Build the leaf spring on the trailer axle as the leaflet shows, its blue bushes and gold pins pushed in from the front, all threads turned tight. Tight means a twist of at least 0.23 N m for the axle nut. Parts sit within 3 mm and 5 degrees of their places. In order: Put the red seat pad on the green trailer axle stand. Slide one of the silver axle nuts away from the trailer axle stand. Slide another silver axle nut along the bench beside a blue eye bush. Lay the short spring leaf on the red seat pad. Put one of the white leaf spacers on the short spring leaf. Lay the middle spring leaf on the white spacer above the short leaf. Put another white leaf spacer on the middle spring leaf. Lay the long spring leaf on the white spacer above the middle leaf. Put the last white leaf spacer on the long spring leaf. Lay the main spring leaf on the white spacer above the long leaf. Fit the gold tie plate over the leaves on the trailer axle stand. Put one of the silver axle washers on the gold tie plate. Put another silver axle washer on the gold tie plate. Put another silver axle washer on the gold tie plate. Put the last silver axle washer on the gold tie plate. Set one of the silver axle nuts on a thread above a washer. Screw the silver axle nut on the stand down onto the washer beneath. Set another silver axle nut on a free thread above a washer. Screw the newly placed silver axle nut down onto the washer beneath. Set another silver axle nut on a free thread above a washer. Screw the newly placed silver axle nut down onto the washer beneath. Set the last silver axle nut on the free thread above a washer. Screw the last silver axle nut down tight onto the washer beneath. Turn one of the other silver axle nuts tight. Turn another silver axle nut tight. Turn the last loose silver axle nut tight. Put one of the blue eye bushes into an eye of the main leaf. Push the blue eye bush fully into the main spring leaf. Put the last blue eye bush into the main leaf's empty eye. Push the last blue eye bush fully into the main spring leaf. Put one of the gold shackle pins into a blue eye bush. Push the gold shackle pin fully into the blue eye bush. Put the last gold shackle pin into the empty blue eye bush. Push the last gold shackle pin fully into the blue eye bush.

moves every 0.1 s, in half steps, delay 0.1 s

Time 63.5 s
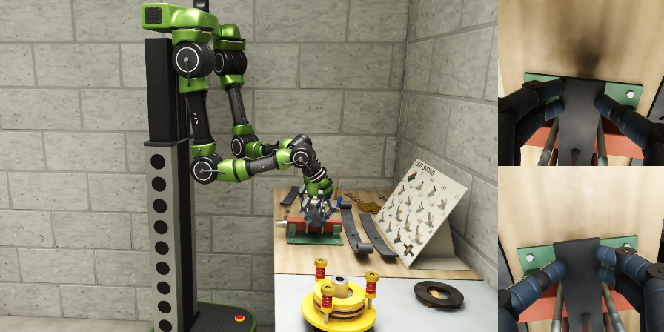C513 R559625577494600500400494506028t500477643i512522646m488522646e463585600 L561625616494600500600506495028t500522642i512476645m488477646e496581685

Rt500524490i500480492m500480492 Lt500478491i500518494m500520492
Rt500504499i500498498m500499498 Lt500498500i500502499m500502498
R498502500t500489503i500512501m500512501 Lt500513503i500490501m500490500
Rt500486503i500514501m500514501 Lt500516504i500488502m500487501
Rt500483503i500516501m500514501 L498502502t500518503i500487502
Rt500486502i500507501m500506500 Lt500510501i500493501m500494501
Rt500496500i500502500 Lt500502500i500498500m500499500
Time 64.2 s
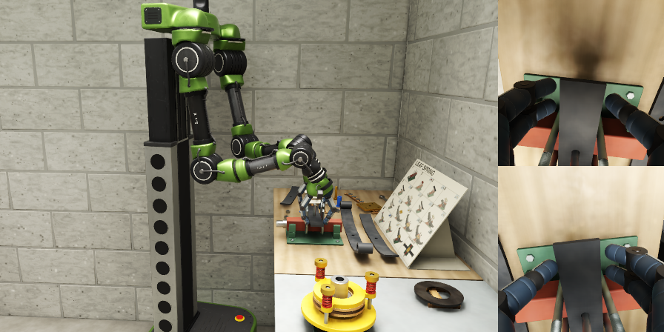C513 R559626577494600500400494506051t500465645i512534646m488533647e463585600 L561626616494600500600506495052t500535646i512466647m488466647e496581686

R498496502t500502500i500499500 L498496502t500498500i500501500
R498490502 L498486502
R498482502t500503500 L498470502
R498460502 L498442502
R498436502 L500418502498498500500
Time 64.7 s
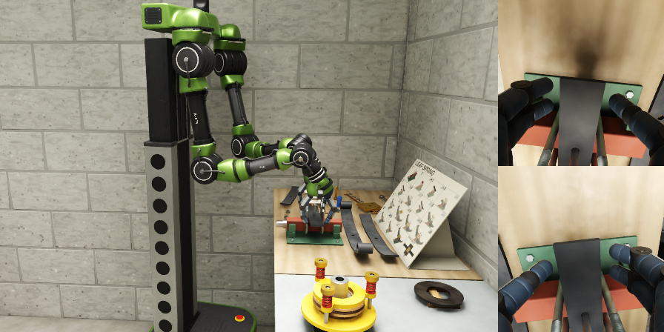C513 R559625577494600500400494506056t500463646i512536647m488535647e463585600 L561624616494600500600506495055t500537646i512465647m488465647e496581685

R498414502 L505408512492488502500
R498406502 L511414523482476503500t500504500i500496500m500496500
R498420502 L525444547464452506500t500512500i500488500m500487500
R498440502 L536476564448432509500t500520500i500480500m500479500
R498466504 L545500582438416510500t500519500i500481500m500480500
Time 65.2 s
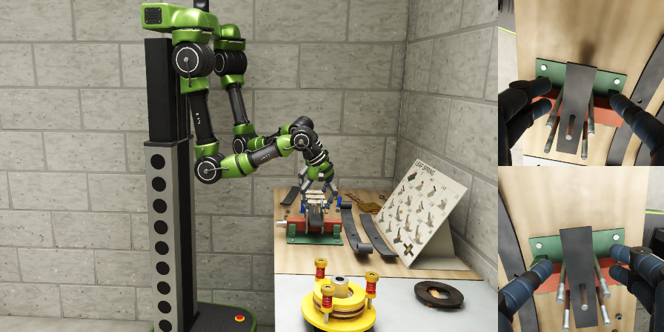C513 R559609576494600500400494506055t500464646i512536647m488535647e467585599 L563608619494599490600507506062t500541646i512461647m488461647e497580686

L547512585432408510500i500487499
L545516588432404510500
L545518584431402512500
R498498500 L545518582433402512500i500499500
L545518580432402510500
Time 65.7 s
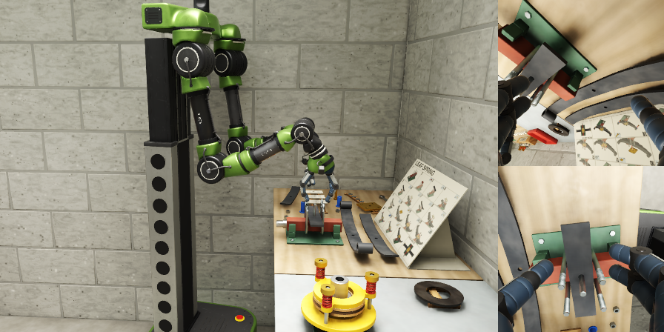C513 R559605577494600500400494506055t500464646i512536647m488535647e469584598 L573609635508583445576530557100t500559646i512442646m488442647e488585702

L545520580432400510500
L543520578432400510500
L543520578433400512500
L542518576435400512500
L542518574435400512500
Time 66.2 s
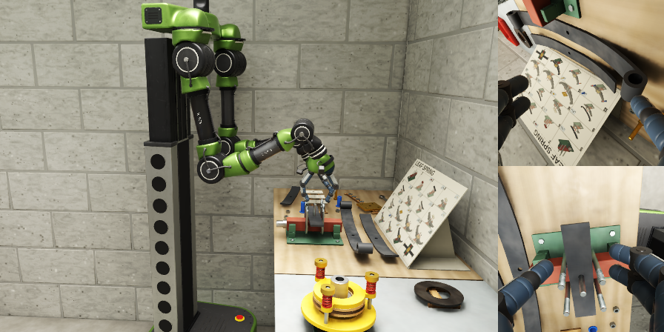C513 R559605577494600500400494506055t500464646i512536647m488535647e469584598 L584613651550553431523568569101t500559646i512441647m488441647e474586711

L542516572435400512500
L544516570435398512500
L544516570435398512500
L544516568435398514500
L546514567435400514500
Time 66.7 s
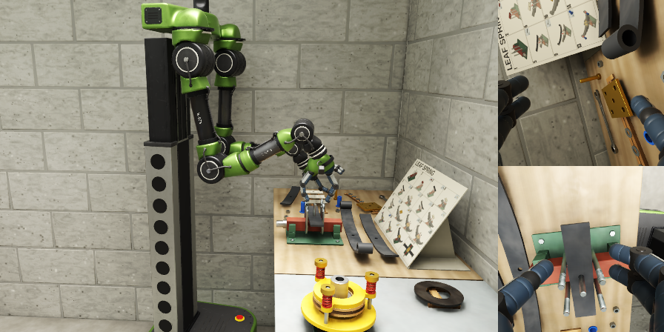C513 R559605577494600500400494506055t500464646i512536647m488535647e469584598 L594616666587533463477593528101t500559646i512441647m488441647e469585713

L546514567435400514500
L548512567435400514500
L548512567435398514500
L550512567435398514500
L550512567435398514500
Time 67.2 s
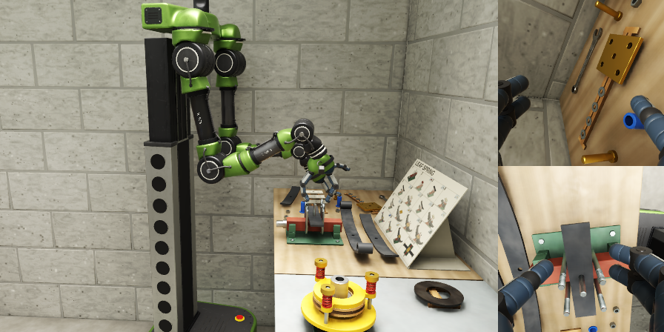C513 R559605577494600500400494506055t500464646i512536647m488535647e469584598 L605619682592536515471588462101t500559646i512441647m488441647e477586710

L550510567435400514500
L550510569435400514500
L550508569433400514500
L550508571433400512500
L550508573433400512500
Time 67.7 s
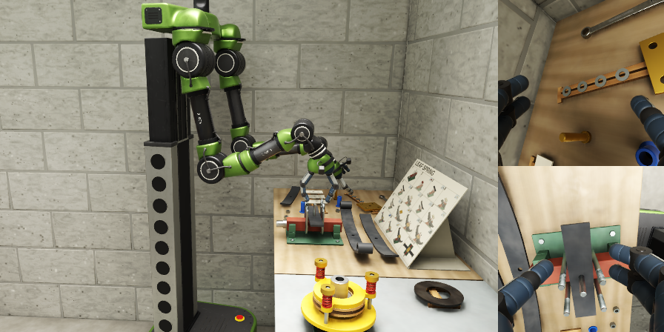C513 R559605577494600500400494506055t500464646i512536647m488535647e469584598 L615623697562561550510557418101t500559646i512441647m488441647e495584705

L550510573433402512500
L550510575431402512500
L550510575431402512500
L550508575431404512500
L548508575432406510500
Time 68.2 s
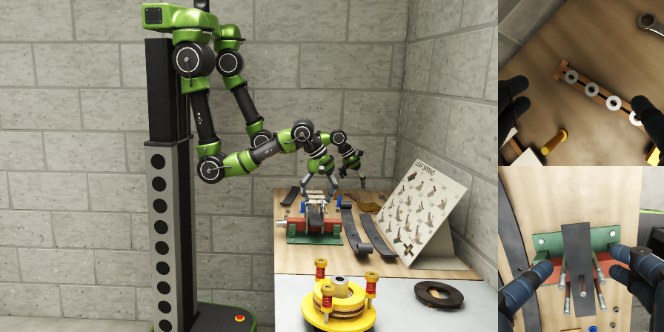C513 R559605577494600500400494506055t500464646i512536647m488535647e469584598 L625626712519589541566519427101t500559646i512441647m488441647e517577708

L544508572434412510500
L533506558448428507500
L522504541462450504500
L511500521480472501500
hold
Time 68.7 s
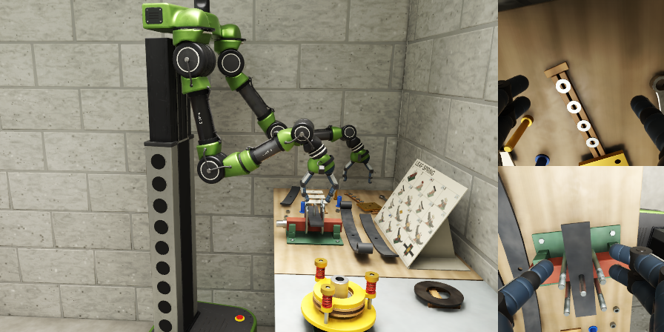C513 R559605577494600500400494506055t500464646i512536647m488535647e469584598 L634628725498600504596503472101t500559646i512441647m488441647e532568717

hold
L498498498
hold
hold
hold
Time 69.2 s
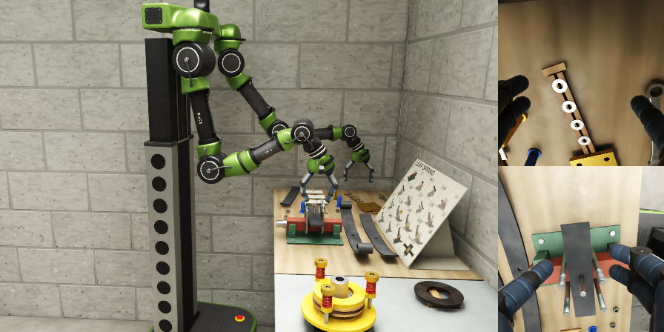C513 R559605577494600500400494506055t500464646i512536647m488535647e469584598 L635628726498600500597502477101t500559646i512441647m488441647e533568718

hold
R498498498 L496498498
hold
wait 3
B495494504
B487485510
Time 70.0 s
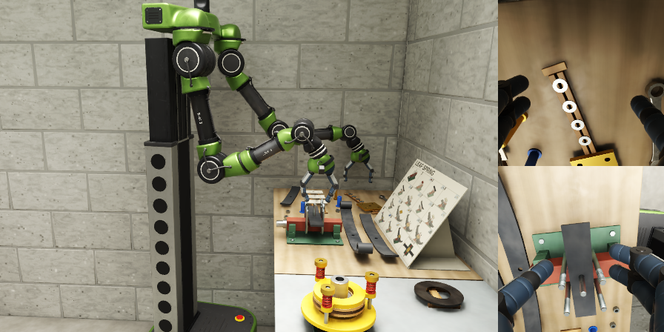C513 R559605577494600500400494506055t500464646i512536647m488535647e469584598 L634628726498600500597502477101t500559646i512441647m488441647e532568718

B477473517
R488498493 B469464522
B463456527
B460452530
B459450531
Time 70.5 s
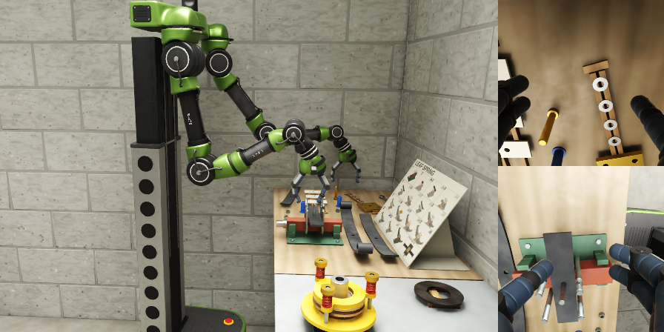C513 R549605573494600500400494499055t500464646i512536647m488535647e457584589 L615628726498600500599502483101t500559646i512441647m488441647e513568712

B460453529
B464457527
B471465522
B478474517
B487486509
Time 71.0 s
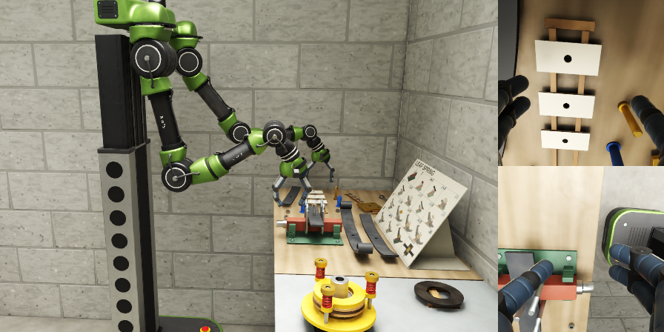C513 R534605564494600499401494490055t500464646i512536647m488535647e442584571 L584628723498600500600502493101t500559646i512441647m488441647e485568700

hold
hold
hold
hold
hold
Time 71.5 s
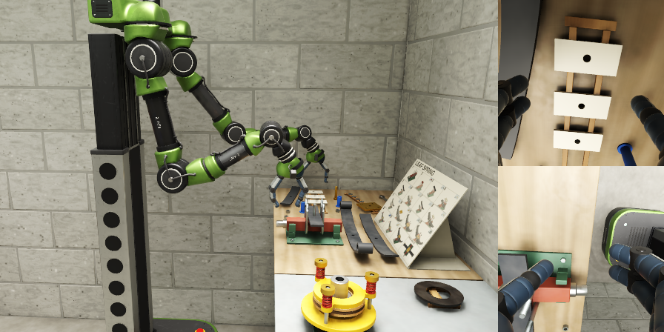C513 R532605564494600499401494488055t500464646i512536647m488535647e439584569 L580629724498600500600502495101t500559646i512441647m488441647e481567698

hold
hold
hold
hold
hold
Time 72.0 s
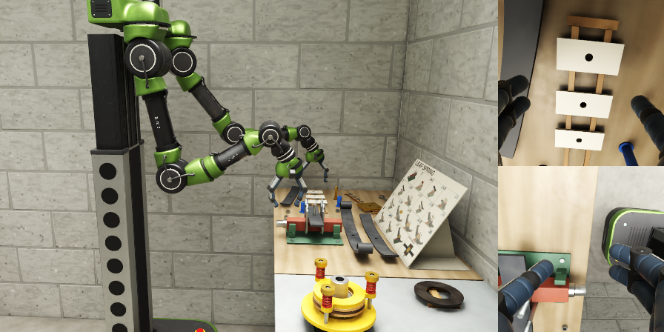C513 R531605563494600499401494488055t500464646i512536647m488535647e439584569 L579628723498600500600502495101t500559646i512441647m488441647e480568698

hold
hold
L503496523
L509496541
L511496544
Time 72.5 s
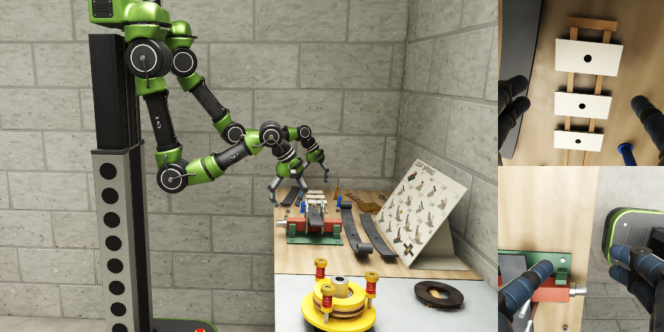C513 R532605563494600499401494488055t500464646i512536647m488535647e439584569 L580628724498600500600502495101t500559646i512441647m488441647e481568698

hold
hold
hold
hold
hold
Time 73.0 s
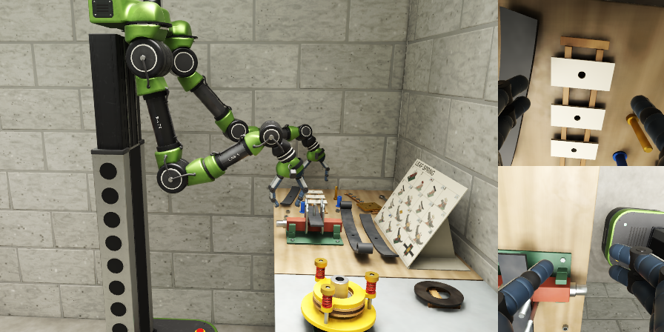C513 R532605564494600499401494488055t500464646i512536647m488535647e439584569 L581628730498600500600502495101t500559646i512441647m488441647e483565701

hold
L500520502
L501544506500502498500
L503566508
L503572508
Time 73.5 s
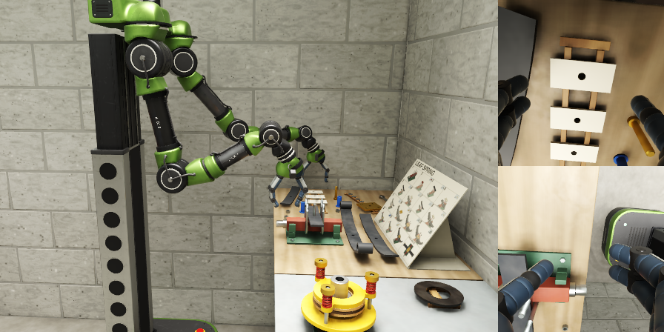C513 R532605564494600499401494488055t500464646i512536647m488535647e439584569 L581631730498600500600502495101t500559646i512441647m488441647e484564701

L499562506
L498546502
L496524500
hold
hold
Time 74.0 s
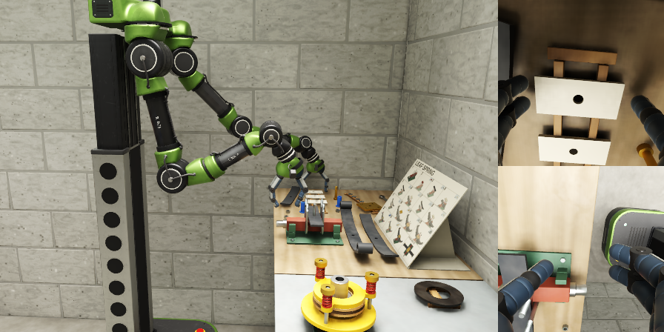C513 R532605564494600499401494488055t500464646i512536647m488535647e439584569 L582643731499600500600501494101t500559646i512441647m488441647e488561703

Lt500497500i500504500m500503500
Lt500496500i500505500m500504500
Li500505500
Lt500496500i500505500m500504500
Lt500496500i500505500m500504500
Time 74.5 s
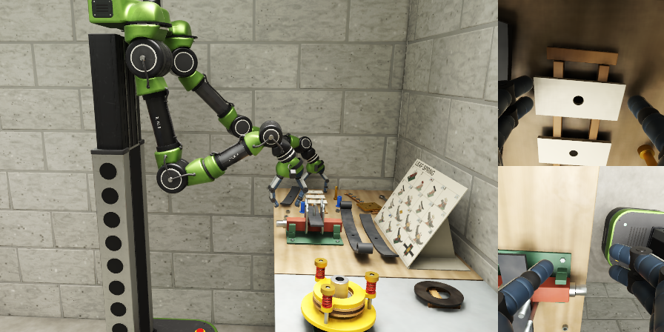C513 R532605564494600499401494488055t500464646i512536647m488535647e439584569 L582644731499600500600501494093t500556646i512446647m488445647e488561703

Lt500496500i500505500m500504500
Lt500496500i500505500m500504500
Lt500496500i500505500m500504500
Lt500501500i500501500m500504500
Lt500499500i500501500m500501500
Lt500494500i500505500m500503500
hold
Lt500493500m500503500
Li500506500m500505500
Lt500494500
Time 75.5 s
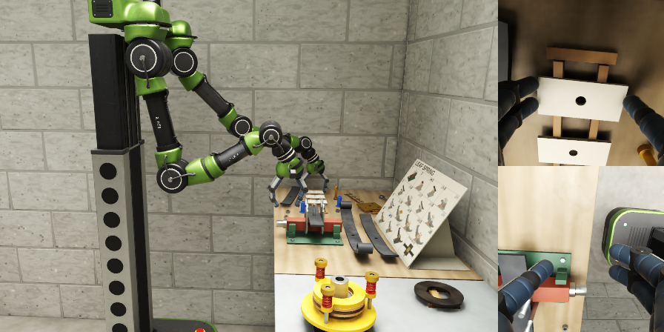C513 R532605563494600499401494488055t500464646i512536647m488535647e439584569 L582643731499600500600501494082t500550645i512452646m488450647e488561703

Lt500494500i500506500m500505500
Lt500494500m500505500
hold
Lt500493500i500506500m500505500
Lt500496500i500504500m500503500
Lt500503501i500496501m500497501
Lt500511501i500487501m500490501
Lt500513500i500485500m500488500
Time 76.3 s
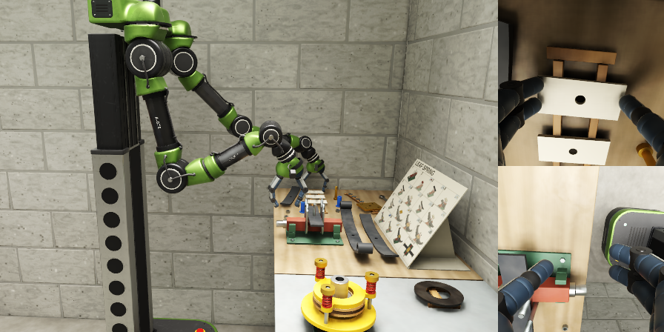C513 R531605563494600499401494488055t500464646i512536647m488535647e439584569 L582643731499600500600501494076t500547645i512456646m488453647e488561703

Lt500511499i500486499m500489499
L498498500t500505499i500494499m500495499
Li500498500
hold
L498494498
L498488498
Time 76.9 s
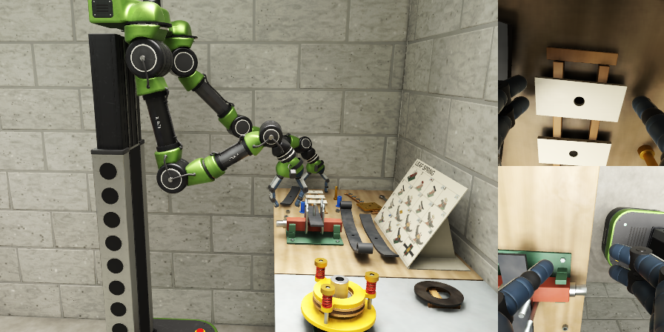C513 R532605564494600499401494488055t500464646i512536647m488535647e439584569 L582644731499600500600501494103t500561645i512440646m488441646e488561703

L500474498
L498454500
L498436500
L496424500
L496428498
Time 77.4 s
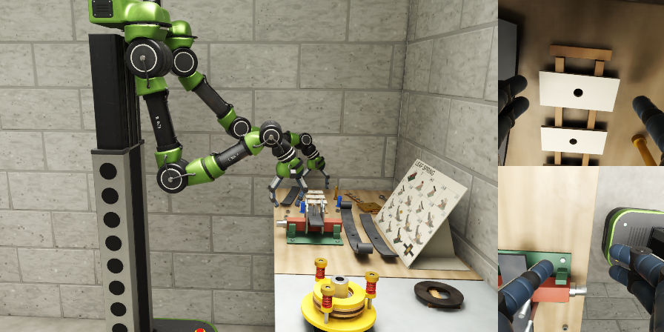C513 R532605564494600499401494488055t500464646i512536647m488535647e439584569 L582638731499600500600501494103t500561645i512440646m488441646e486563702

L496440498
L496462498
hold
hold
hold
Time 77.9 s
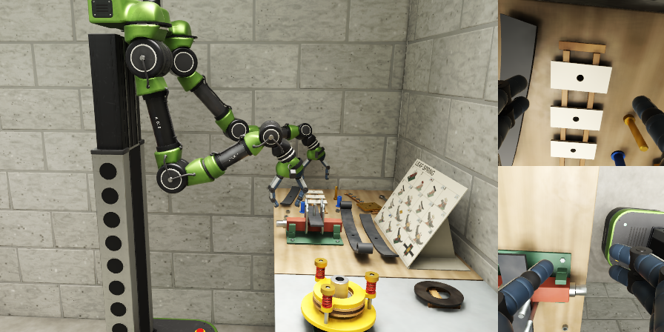C513 R532605564494600499401494488055t500464646i512536647m488535647e439584569 L582627731499600500600501494103t500561645i512440646m488441646e484564702

hold
L498512500t500499500i500501500m500501500
L498528500
L500552500500502502500
L500566498i500501500
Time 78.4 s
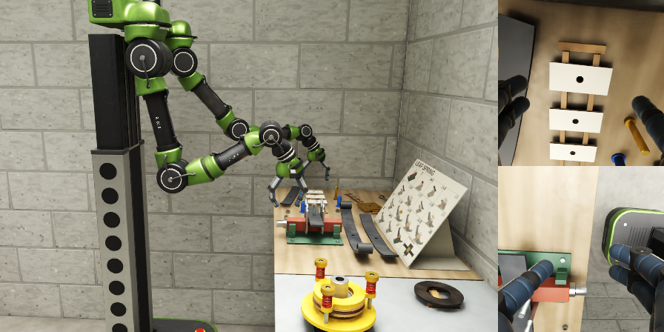C513 R532605564494600499401494488055t500464646i512536647m488535647e439584569 L582629731499600500600501494102t500560645i512441646m488441646e484564702

L500568498
L498558498
L496542498
L496526500
L496514500
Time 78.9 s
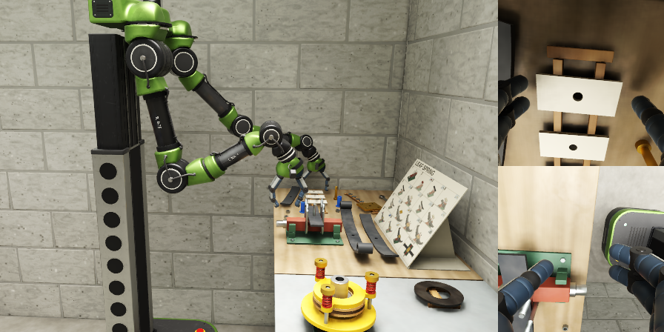C513 R532605564494600499401494488055t500464646i512536647m488535647e439584569 L582642731498600500600502493102t500560645i512441646m488441646e488560703

hold
hold
Lt500495500i500505500m500505500
L498496498t500494500i500506500
Lt500494500i500506500m500506500
Lt500494500i500506500m500506500
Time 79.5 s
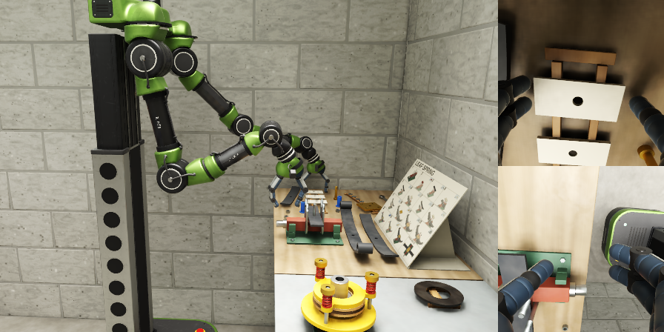C513 R532605564494600499401494488055t500464646i512536647m488535647e439584569 L582644731498600500600502493095t500556645i512445646m488445646e489559703

Lt500494500i500506500m500506500
Lt500494500i500506500m500506500
Lt500499500i500506500m500506500
Lt500495501i500503501m500503501
Lt500493501i500504501m500504501
Lt500492500i500505500m500504500
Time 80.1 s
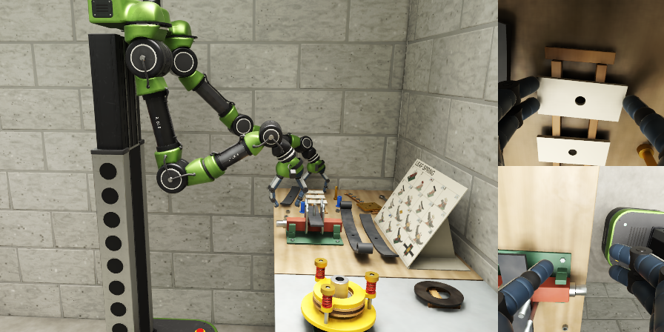C513 R532605564494600499401494488055t500464646i512536647m488535647e439584569 L582643731498600500600502493082t500551645i512452646m488452646e489559703

Lm500505500
Lt500494500i500505500m500505500
Lt500494500i500506500m500506500
Lt500493500
Lt500493500i500507500m500507500
Lt500495500i500505500m500505500
Lt500505501i500497501m500497501
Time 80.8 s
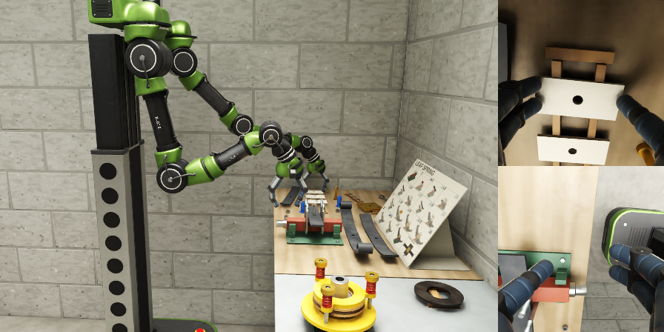C513 R531605563494600499401494488055t500464646i512536647m488535647e439584569 L583643731498600500600502493072t500543645i512454647m488454647e489559703

Lt500516500i500487500m500487500
Lt500519500i500485500m500485500
Lt500518499i500486499m500486499
Lt500509499i500494499m500493499
Lt500502500m500498500
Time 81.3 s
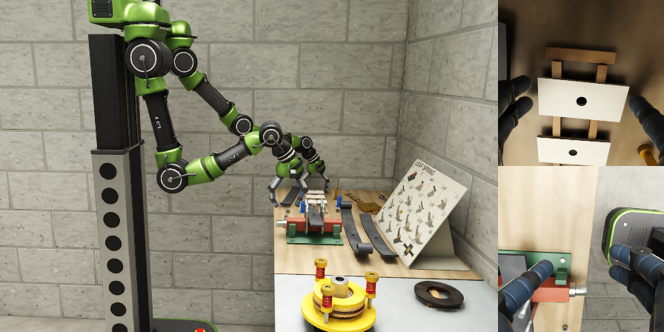C513 R532605564494600499401494488055t500464646i512536647m488535647e439584569 L582644731498600500600502493100t500559646i512442647m488442647e489559703

hold
L496494500m500501500
L498490500t500499500
L498474500
L498454498
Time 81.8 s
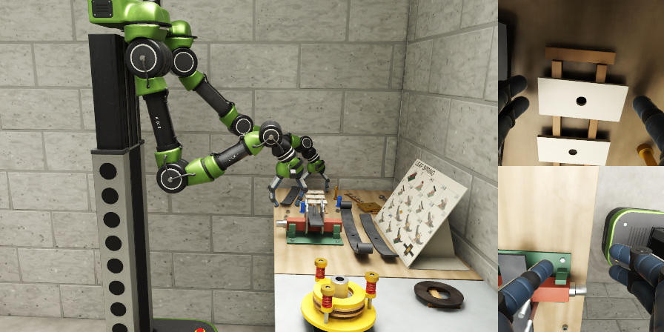C513 R531605564494600499401494488055t500464646i512536647m488535647e439584569 L582643731498600500600502493104t500561646i512440646m488441647e489560703

L496436498
L496424498
L496428500
L498440500
L498460500
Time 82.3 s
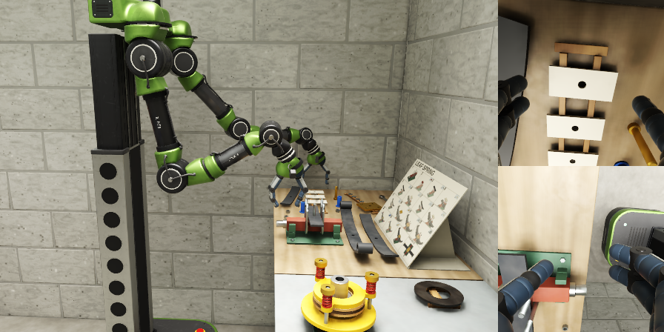C513 R532605564494600499401494488055t500464646i512536647m488535647e439584569 L582631731498600500600502493103t500561645i512440646m488441647e485563702

hold
hold
hold
L498512498t500499500i500502500m500501500
L500528498i500501500
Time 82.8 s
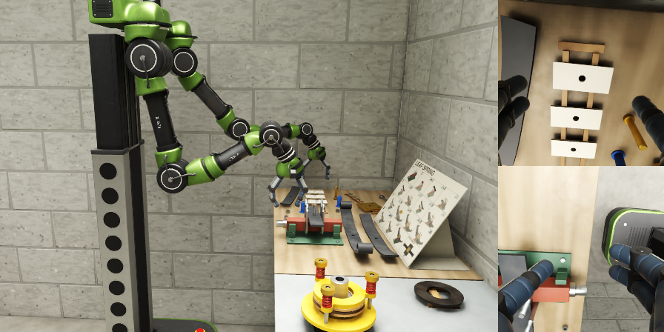C513 R532605564494600499401494488055t500464646i512536647m488535647e439584569 L582627731498600500600502493103t500561645i512440646m488441647e485563702

L500552496
L502566496502502498500
L502568496
L500560498
L498542498
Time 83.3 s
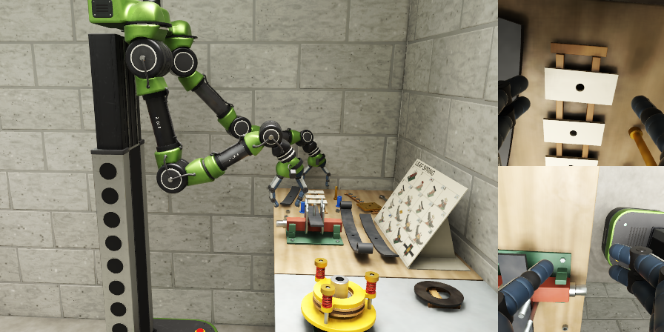C513 R532605564494600499401494488055t500464646i512536647m488535647e439584569 L583637731498600501600502492101t500560645i512441646m488441647e487561702

L498528500
hold
hold
hold
Lt500496500i500506500m500504500
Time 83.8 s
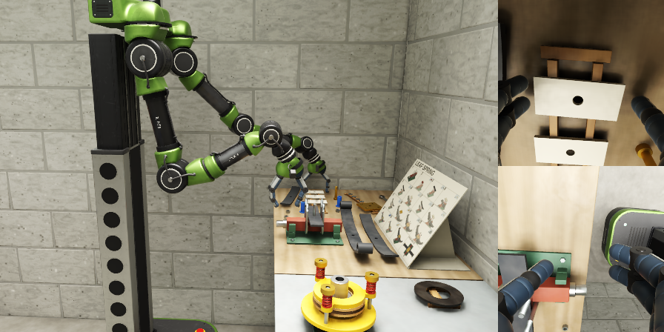C513 R532605564494600499401494488055t500464646i512536647m488535647e439584569 L583644731498600501600502492101t500560645i512441646m488441647e490559703

Lt500495500m500505500
L496498498t500495500i500506500m500505500
Lt500495500i500506500m500505500
Lt500495500i500506500m500505500
Lt500495500i500506500m500505500
